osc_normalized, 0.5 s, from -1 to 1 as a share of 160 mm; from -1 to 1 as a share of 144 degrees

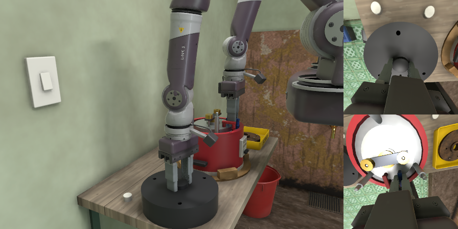R 320 -13 169, 0 0 -100, 0 -100 0, 10. L 361 276 66, 0 0 -100, -25 -97 0, 43. Base. Camera 59 804 402, 50 -83 -25, -86 -51 -3

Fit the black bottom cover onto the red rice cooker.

[0.000, 0.000, 0.000, 0.001, 0.000, 0.003, 0.42, 0.000, 0.000, 0.000, 0.000, 0.000, 0.000, 0.31, 0.000, 0.000, 0.000]
